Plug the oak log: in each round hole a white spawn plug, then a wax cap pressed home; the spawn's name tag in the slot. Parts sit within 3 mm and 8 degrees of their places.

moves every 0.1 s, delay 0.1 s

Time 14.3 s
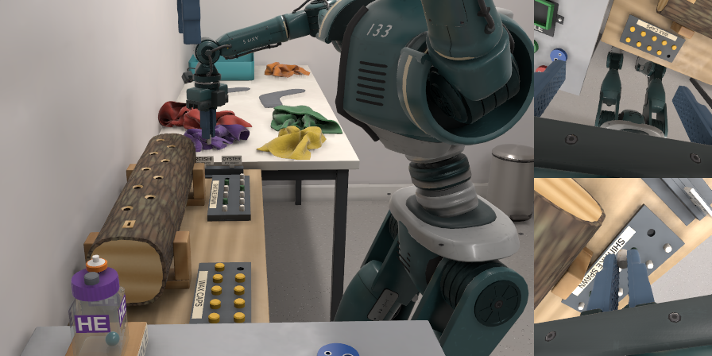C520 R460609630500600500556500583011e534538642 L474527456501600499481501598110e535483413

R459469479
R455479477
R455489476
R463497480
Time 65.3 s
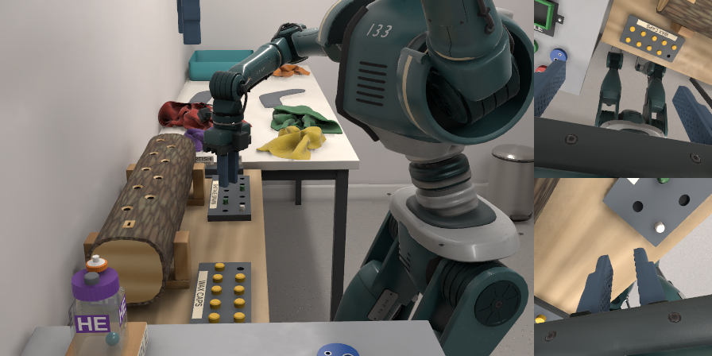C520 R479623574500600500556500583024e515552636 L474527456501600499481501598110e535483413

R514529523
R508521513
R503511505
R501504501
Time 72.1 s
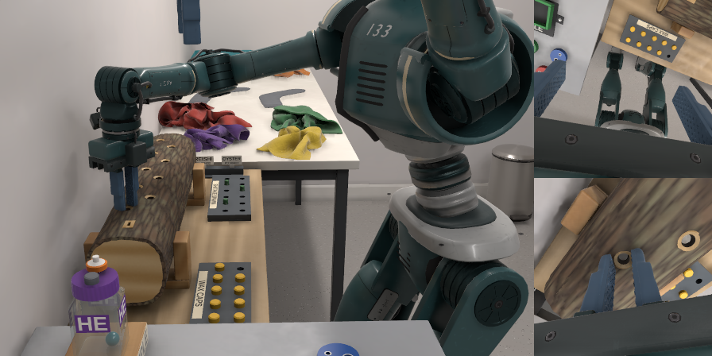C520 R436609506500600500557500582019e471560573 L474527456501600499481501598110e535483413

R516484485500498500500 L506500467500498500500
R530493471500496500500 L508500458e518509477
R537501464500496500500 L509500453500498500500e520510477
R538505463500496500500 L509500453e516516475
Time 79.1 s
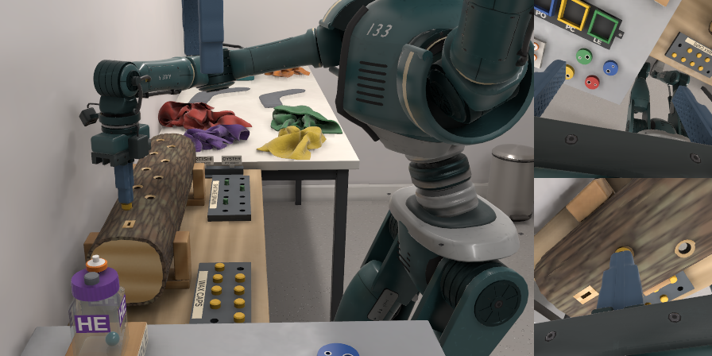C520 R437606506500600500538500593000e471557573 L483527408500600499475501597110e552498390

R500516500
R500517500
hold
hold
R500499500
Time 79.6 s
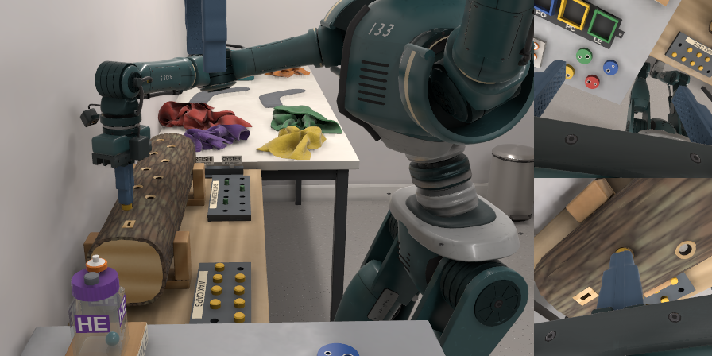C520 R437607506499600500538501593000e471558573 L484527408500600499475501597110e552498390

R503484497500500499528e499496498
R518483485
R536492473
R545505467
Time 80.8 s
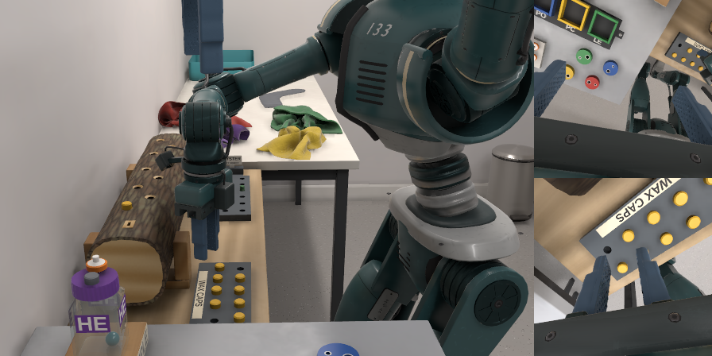C520 R477619476500600500538500593028e475568552 L483527408500600499475501597110e552498390

R529538477e517523477
R521533484
R511524492
R504513497
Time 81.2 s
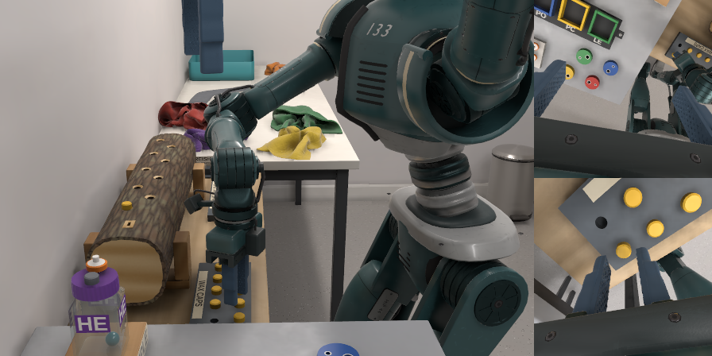C520 R488633467500600500538500593028e481576543 L483527408500600499475501597110e552498390

hold
hold
hold
R500509500
R500517500
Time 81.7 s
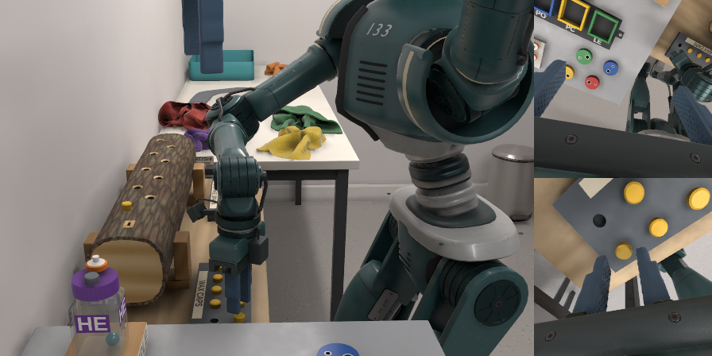C520 R488635467500600500538500593028e482577542 L483527408500600499475501597110e552498390

R500516500
R500509500500500500483
R500505500
R500503500
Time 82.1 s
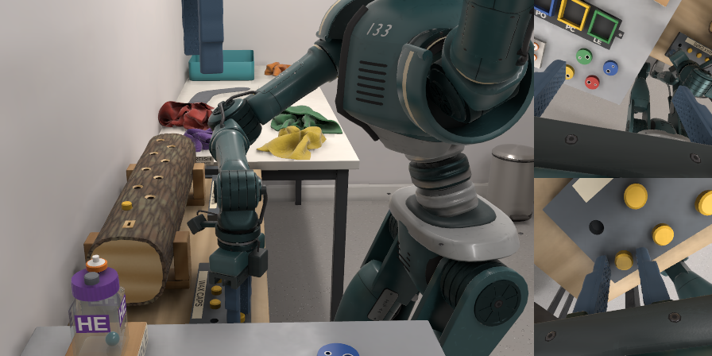C520 R488641467500600500538500593024e483579542 L483527408500600499475501597110e552498390

R500502500
R500502500500500500491
R500502500500500500491
R500500500
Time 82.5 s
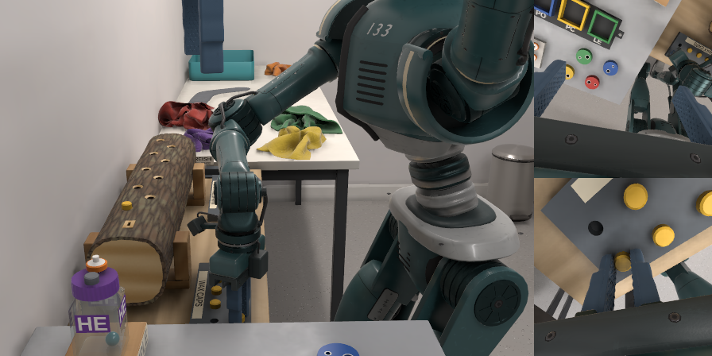C520 R488641467500600500538500593017e484580542 L483527408500600499475501597110e552498390

R500491500
R499479501
R494466508
R487458516
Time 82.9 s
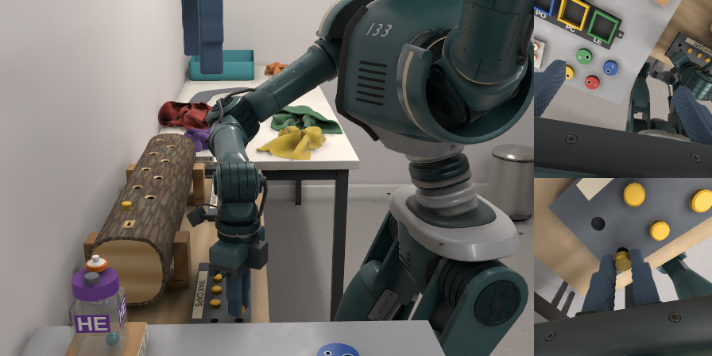C520 R488636467500600500538500593017e482578542 L483527408500600499475501597110e552498390

R481458524
R478461528e486484526
R475466531e488486529
R473469533e490486531
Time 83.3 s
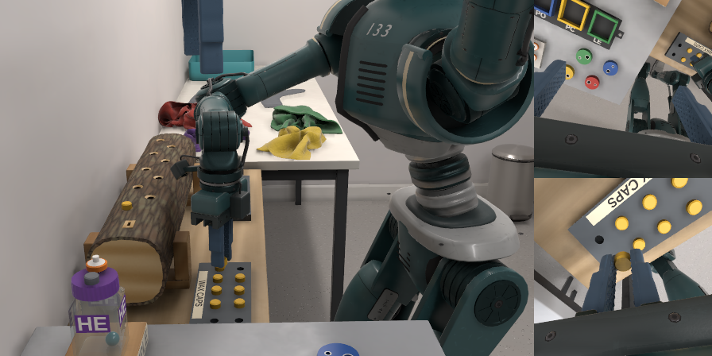C520 R480618477500600499538501593017e476570551 L483527408500600500475501597110e552498390

R472472535
R471475535
R470478537
R469481538e496481535
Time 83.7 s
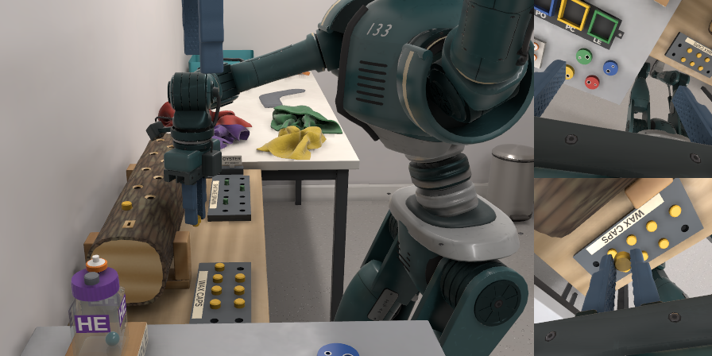C520 R468607492500600500538500593017e472564564 L483527408500600499475501597110e552498390

R468485539e498479537
R468488540e501482535
R467493540
R468497539
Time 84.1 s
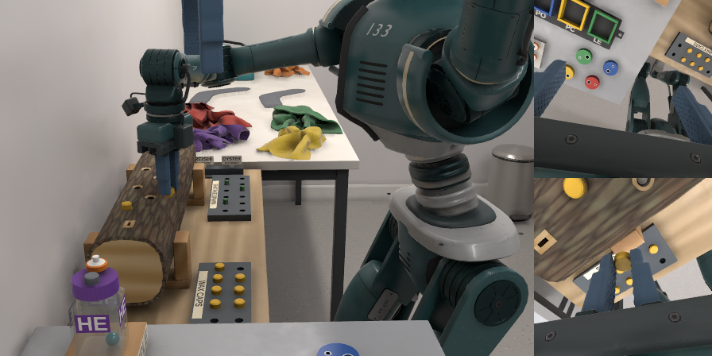C520 R454601509500600499538500593017e472557579 L483527408500600499475501597110e552498390

R475502531
R483504521
R492503510
hold
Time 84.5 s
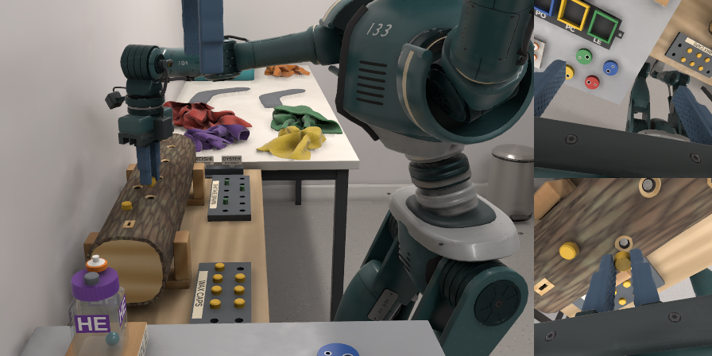C520 R445602520500600500538500593017e474555589 L483527408500600499475501597110e552498390

hold
hold
hold
R500500499
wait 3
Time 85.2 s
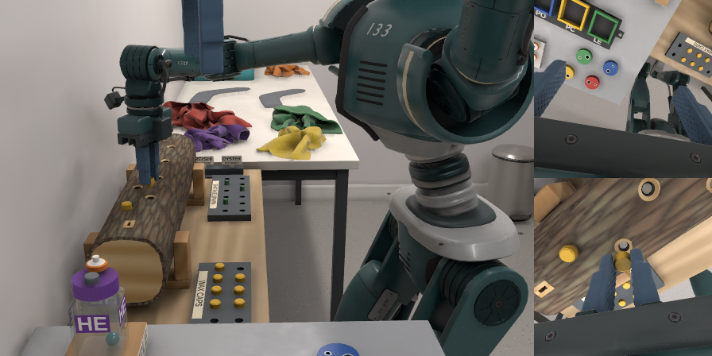C520 R445602520500600500538500593017e474555589 L483527408500600499475501597110e552498390

R500508500
R500516500
R500517500
R500512500
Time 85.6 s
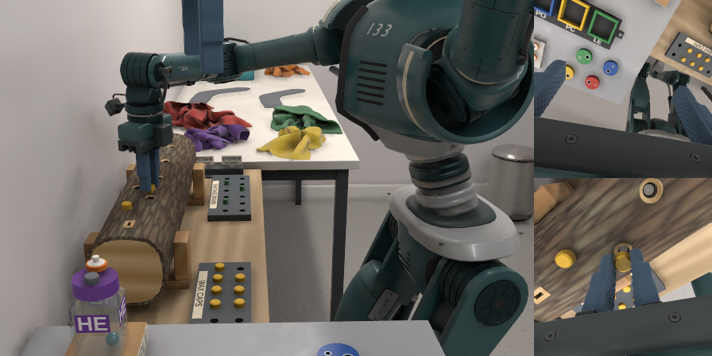C520 R445606520500600500538500593017e474556589 L483527408500600499475501597110e552498390

R500506500
R500503500500500500510
R500501499500500500508
hold
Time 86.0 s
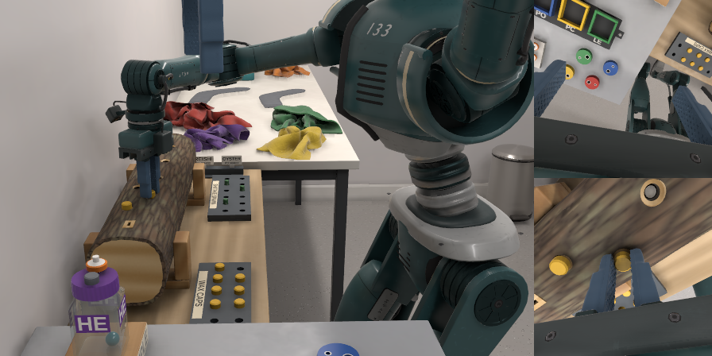C520 R445608520500600500538500593017e474558589 L483527408500600499475501597110e552498390

hold
hold
hold
R500499501
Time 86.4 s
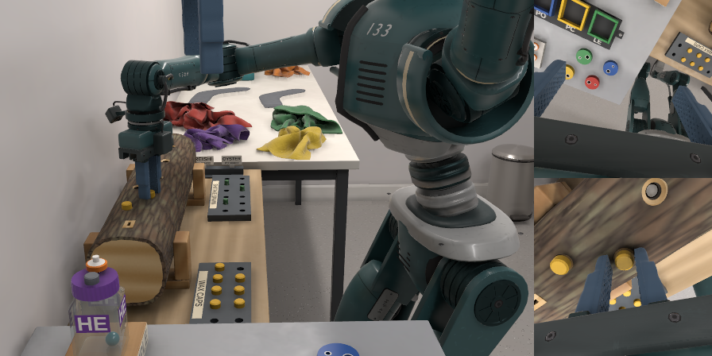C520 R445608520500600500538500593025e474558589 L483527408500600499475501597110e552498390

R500490501
R500483500500500500475
R500487500
hold
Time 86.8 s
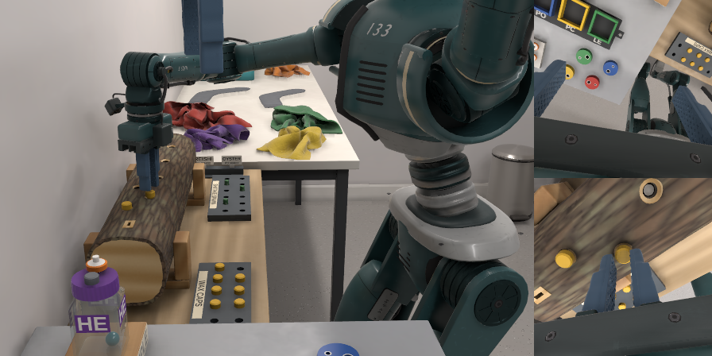C520 R445604520500600500538500593012e474556589 L483527408500600499475501597110e552498390

R500504500
R500507500
R500511500
R500512500
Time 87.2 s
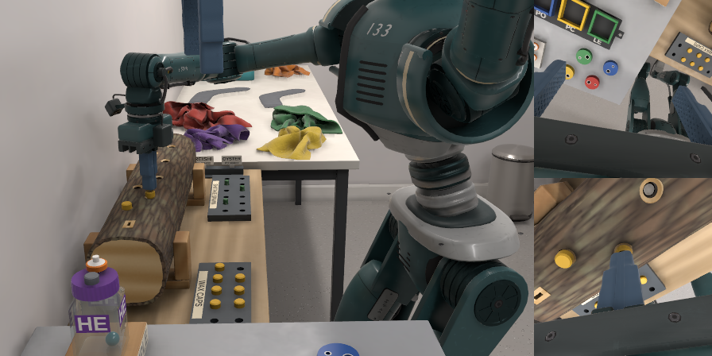C520 R445605520500600500538500593000e474556589 L483527408500600499475501597110e552498390

R500513500
R500516500
R500517500
hold
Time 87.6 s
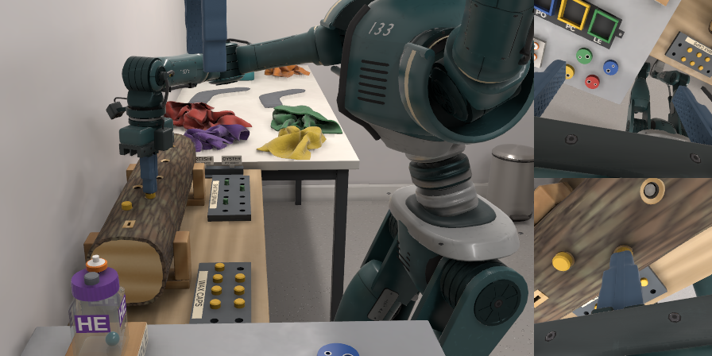C520 R445607520499600500538501593000e474557589 L484527408500600499475501597110e552498390

hold
hold
R500499500
R502484497500500499528
R512481483
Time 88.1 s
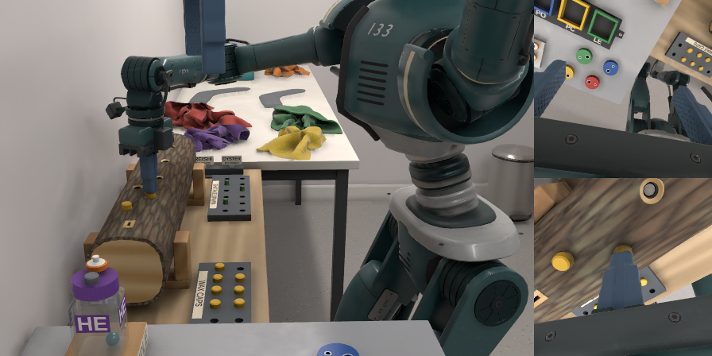C520 R445606520500600500538500593000e474557589 L483527408500600499475501597110e552498390

R525489469
R531502461
R529511461
R528517462
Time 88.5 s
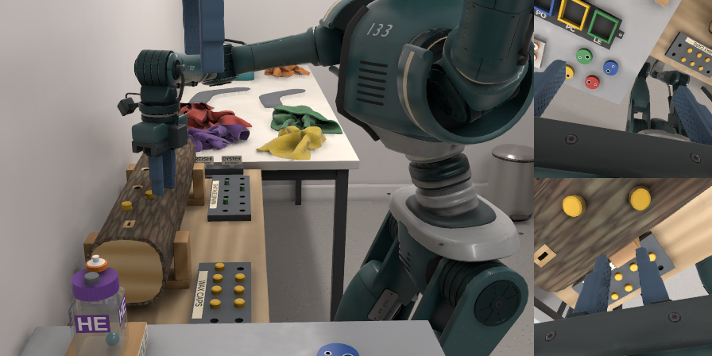C520 R455603507500600500538500593028e472556581 L483527408500600499475501597110e552498390

R528521464
R527525465
R526528466
R524531468
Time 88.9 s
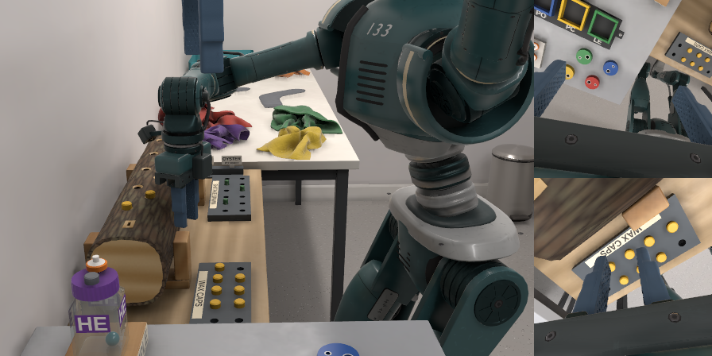C520 R466612492500600500538500593028e472561569 L483527408500600499475501597110e552498390

R522534471
R520538474
R517539478
R511532485
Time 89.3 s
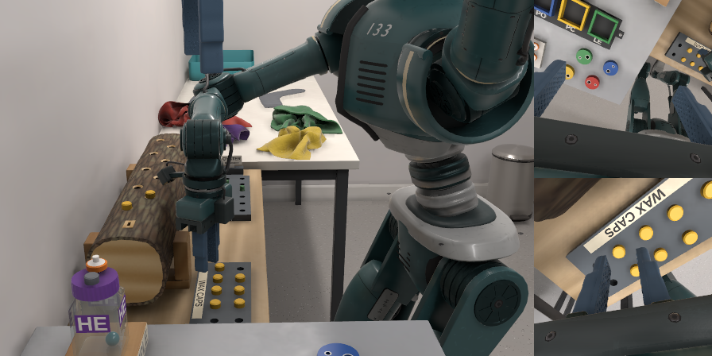C520 R475627480500600500538500593028e474569557 L483527408500600499475501597110e552498390

R506522492
R502512497
hold
hold
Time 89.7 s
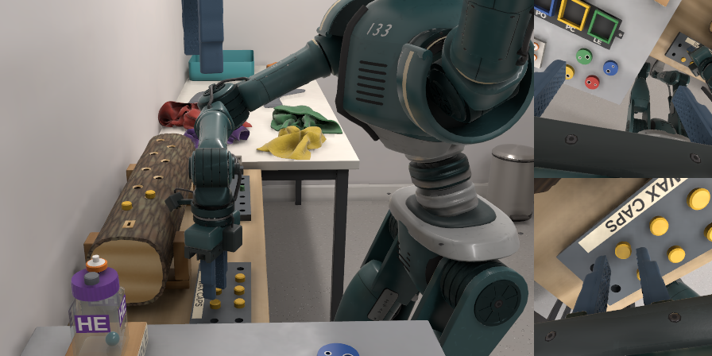C520 R478635477500600500538500593028e477573552 L483527408500600499475501597110e552498390

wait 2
R500509500e503507500
R500517500
R500516500
R500509500500499500483
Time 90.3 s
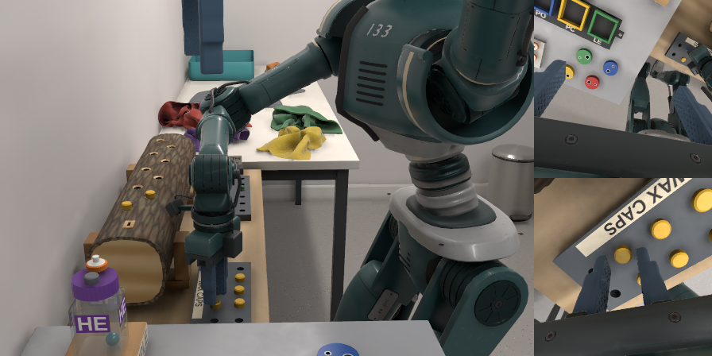C520 R478639477500600500538500593028e478576552 L483527408500600499475501597110e552498390

R500505500
R500503500500500500500
hold
R499502500500500500491
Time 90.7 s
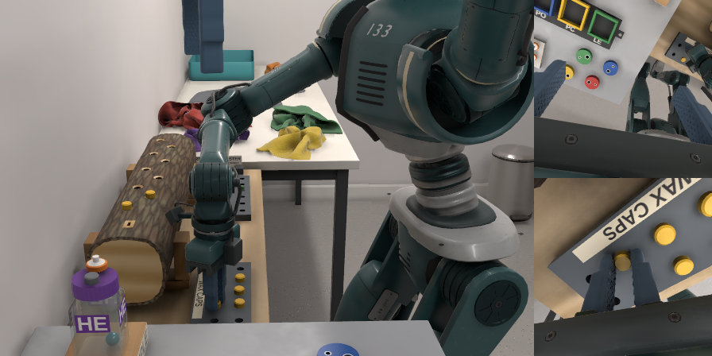C520 R478641477500600500537500593017e479577552 L483527408500600499475501597110e552498390

R499502500500500500492
R500496500
R500486500
R496472504
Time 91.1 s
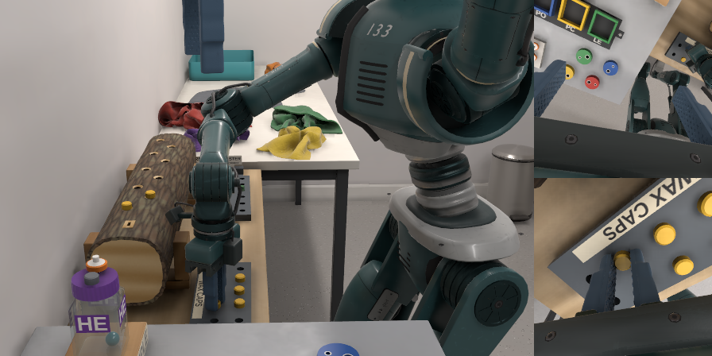C520 R478641477500600500537500593017e479576552 L483527408500600499475501597110e552498390

R491460512
R485454520
R481456526
R478461530
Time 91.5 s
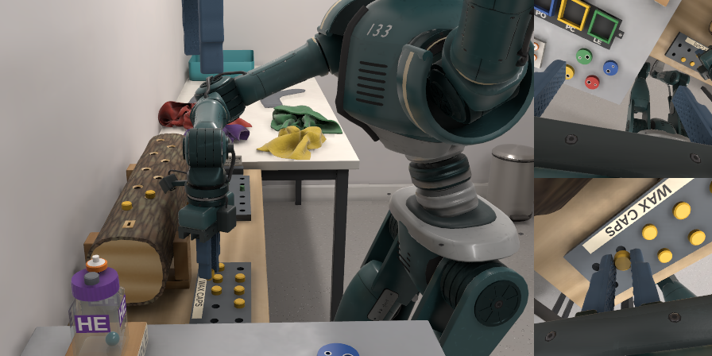C520 R474626482500600499537501593017e475569557 L483527408500600499475501597110e552498390

R476464533
R475468535e496484531
R473471537e499487532
R471475539
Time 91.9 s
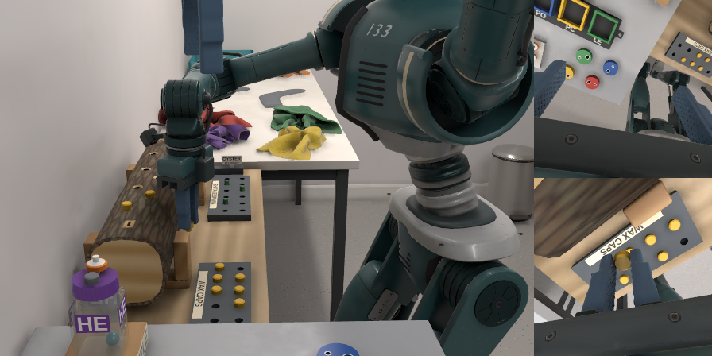C520 R464610495500600499537501593017e471561570 L483527408500600500475501597110e552498390

R470479540
R469485541
R469491542
R468496544
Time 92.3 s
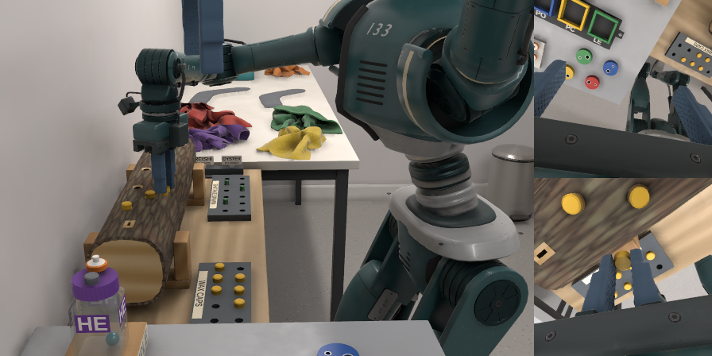C520 R452601512500600499537500593017e472556583 L483527408500600499475501597110e552498390

R468501544
R472503538
R479504528
R488503516
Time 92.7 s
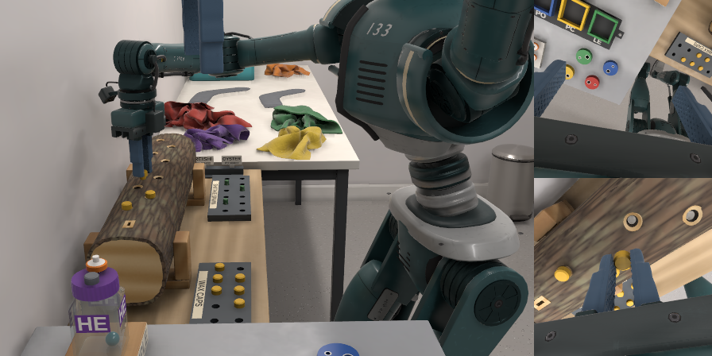C520 R439601529501600499537500593017e475554595 L483527408500600499475501597110e552498390

R495501507
R499500501
hold
hold
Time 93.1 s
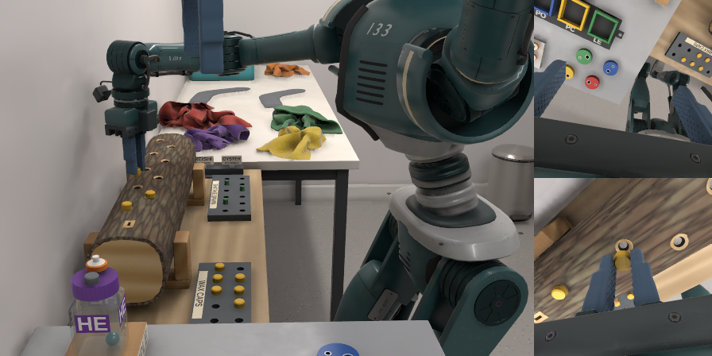C520 R436601534500600500537500593017e476554597 L483527408500600499475501597110e552498390

R500508500
R500516500
R500517500
R500512500
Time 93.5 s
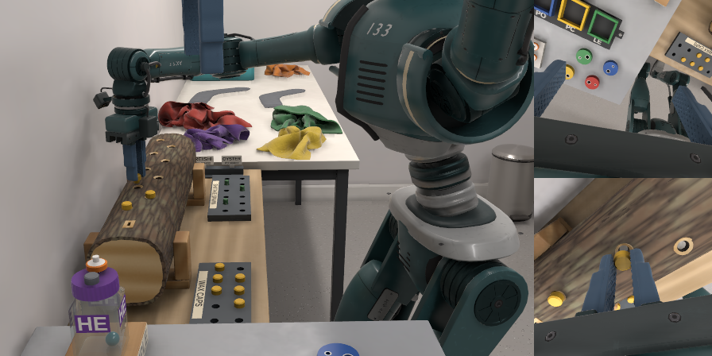C520 R436605534500600500537500593017e476555596 L483527408500600499475501597110e552498390

R500506500
R500503500500500500510
R500501500500500501508
hold
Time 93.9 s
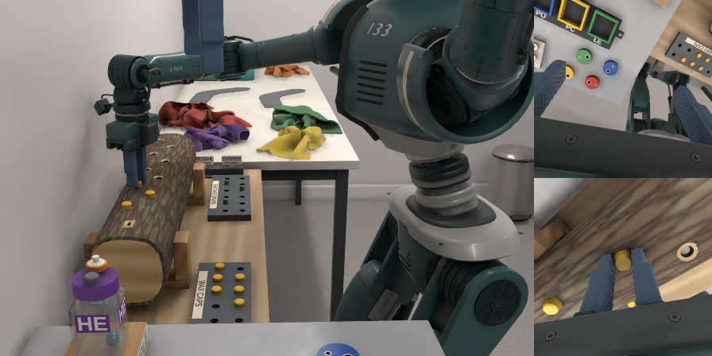C520 R436608534500600500537500593024e477556596 L483527408500600499475501597110e552498390

hold
R500498500
R500490500
R500483500500500500475
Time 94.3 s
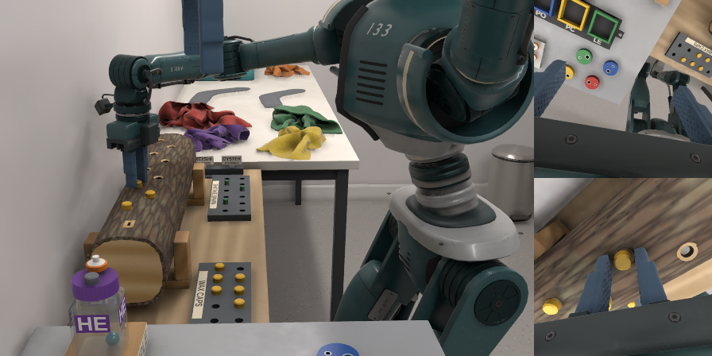C520 R436607534500600500537500593025e477556597 L483527408500600499475501597110e552498390

R500487500
R500497500
R500504500
R500507500
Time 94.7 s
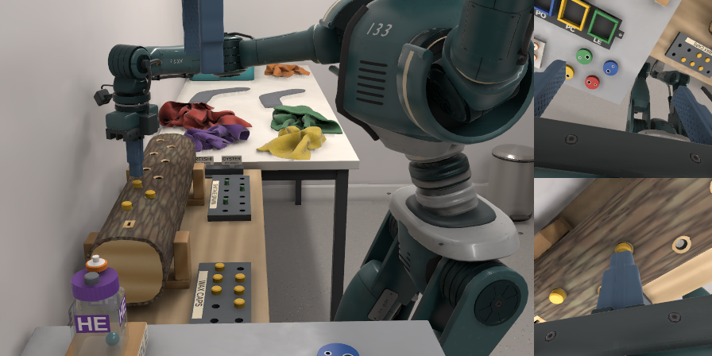C520 R436603534499600500537500593000e476554597 L483527408500600499475501597110e552498390

R500509500
R500512500
R500513500
R500514500
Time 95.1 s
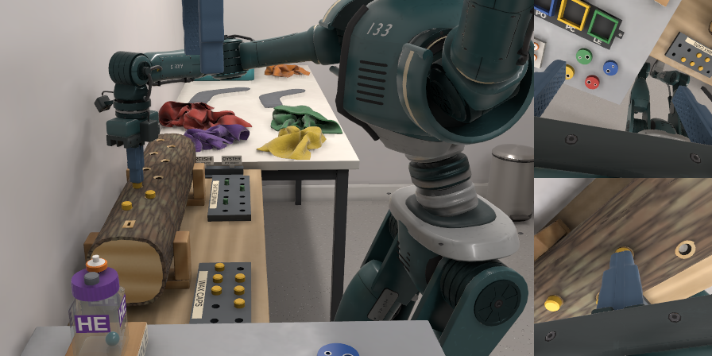C520 R436607534499600500537500593000e477556597 L483527408500600499475501597110e552498390

R500514500
hold
hold
hold
R500498500
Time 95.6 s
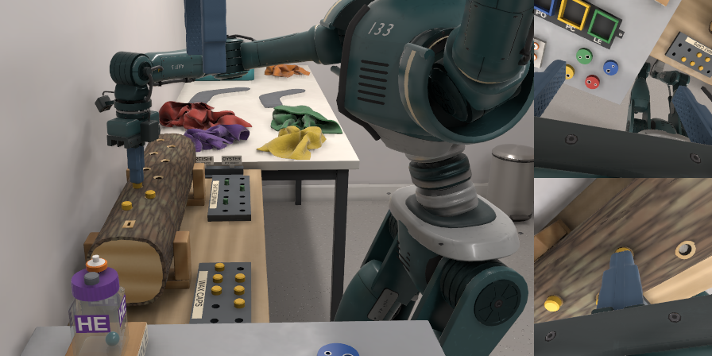C520 R436607534499600500537501593000e477556597 L484527408500600499475501597110e552498390

R502483497500500499528
R515479482
R531486467
R538497459
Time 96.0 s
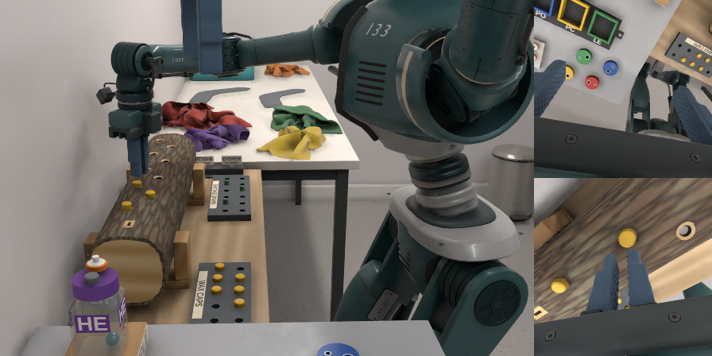C520 R440601529500600500537500593015e476554596 L483527408500600499475501597110e552498390

R538504459
R538510459
R538513459
R537517460
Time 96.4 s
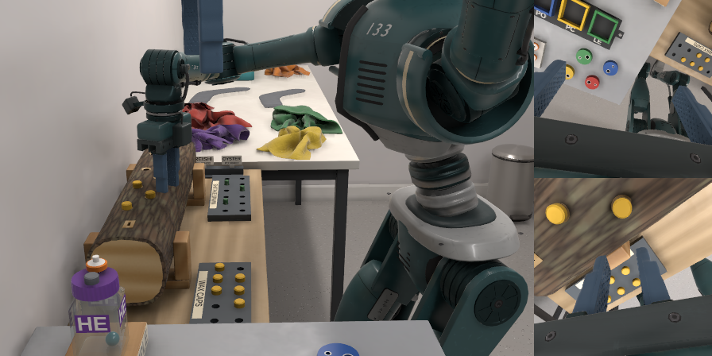C520 R456603512499600500537500593028e473556586 L483527408500600499475501597110e552498390

R536520461
R534523462
R534526463
R532530465
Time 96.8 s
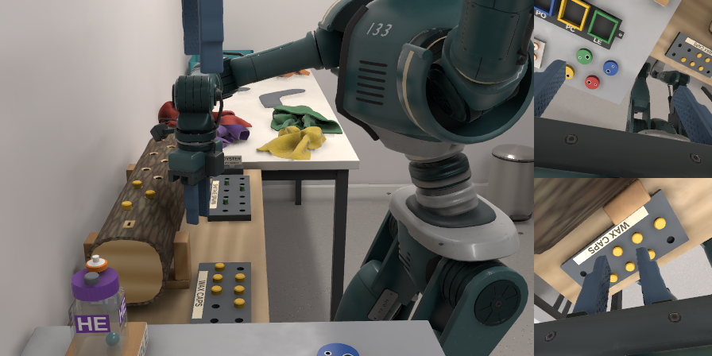C520 R471612496499600500537500593028e472562572 L483527408500600499475501597110e552498390

R531533466
R529537469
R525539472
R517533481
